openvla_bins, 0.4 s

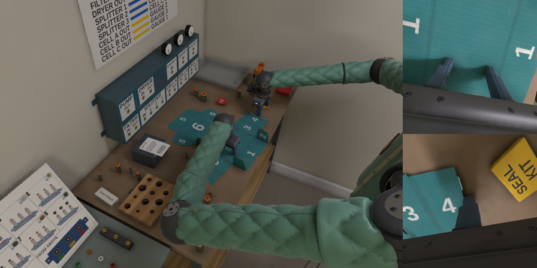R 299 -104 1597, -1 72 69, 60 -55 58, 0. L 123 68 1409, 17 52 83, 80 42 -42, 60. Camera 1034, 1 -73 -69

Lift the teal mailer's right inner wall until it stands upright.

123 117 106 128 128 128 1 128 128 128 128 128 128 140
